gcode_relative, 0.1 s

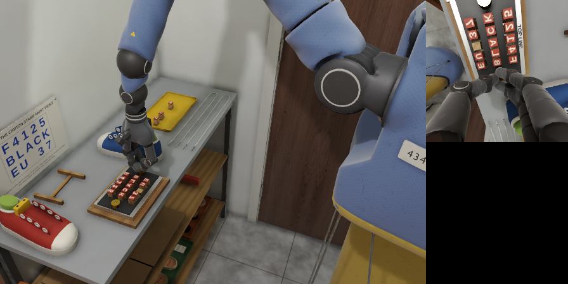R 268 -747 895, 0 0 -100, 1 -100 0, 0, tips 0 -7 176, 15 6 178, -15 6 178. Base. Camera 856 -39 1670, -64 -47 -60, -61 80 2

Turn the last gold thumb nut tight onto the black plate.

G91 G1 X0.9 Y-0.3 Z-3.1 A0.0 B0.0 C-4.4 S0.0
